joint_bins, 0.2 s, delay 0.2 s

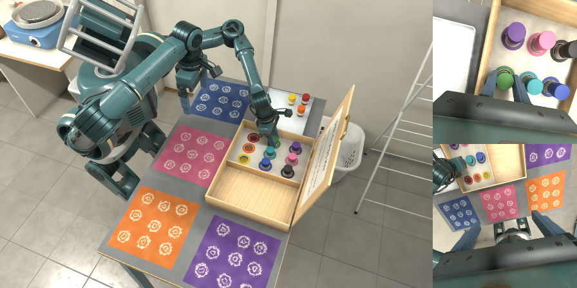R joints 140 16 -97 86 -42 101 -109, 351 -23 405, 0 0 -100, 0 -100 0, 110. L joints 100 35 -116 91 -100 59 -119, 569 178 49, 34 0 -94, 0 -100 0, 32. Torso joints 355. Base. Camera 710 -641 1091, -27 55 -79, 92 38 -5

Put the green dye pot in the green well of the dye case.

128 128 128 128 128 128 128 255 128 128 128 128 128 128 128 108 128 128 128 128
